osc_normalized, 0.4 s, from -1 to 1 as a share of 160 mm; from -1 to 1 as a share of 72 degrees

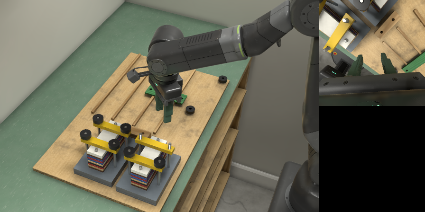R 512 25 135, 0 1 -100, 74 -68 0, 43. Base. Camera 153 911 1008, 29 -69 -66, -91 -41 3

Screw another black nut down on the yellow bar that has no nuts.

[-0.101, -0.673, -0.180, 0.000, -0.001, 0.552, 0.22, 0.000, 0.000, 0.000]
